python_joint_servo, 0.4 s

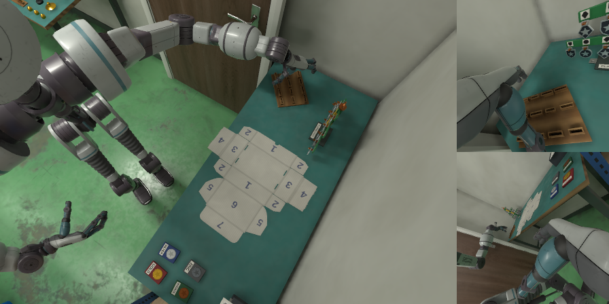R joints -6 80 -30 120 164 -46 -39, 236 -210 85, -56 83 -3, 81 53 -26, 119, tips 21 -14 152, 30 130 154, 6 130 155. L joints -13 49 49 98 32 -73 48, 366 892 92, 1 0 -100, -36 -93 0, 119, tips 21 44 130, 30 -159 130, 6 -160 132. Torso joints 480. Base. Camera 739 139 1183, -26 22 -94, 67 75 0
right.servo_j([-0.106, 1.399, -0.527, 2.094, 2.862, -0.801, -0.673])
right.gripper.move(0.119)
right.move_thumb(0.021, -0.014, 0.152)
right.move_index(0.030, 0.130, 0.154)
right.move_middle(0.006, 0.130, 0.155)
left.servo_j([-0.218, 0.861, 0.852, 1.703, 0.557, -1.269, 0.841])
left.gripper.move(0.119)
left.move_thumb(0.021, 0.044, 0.130)
left.move_index(0.030, -0.159, 0.130)
left.move_middle(0.006, -0.160, 0.132)
torso.move(0.480)
base.move(0.000, 0.000, 0.000)

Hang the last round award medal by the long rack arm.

left.servo_j([-0.233, 0.849, 0.840, 1.678, 0.596, -1.185, 0.753])
left.move_thumb(0.021, 0.033, 0.141)
left.move_index(0.030, -0.149, 0.141)
left.move_middle(0.006, -0.149, 0.142)
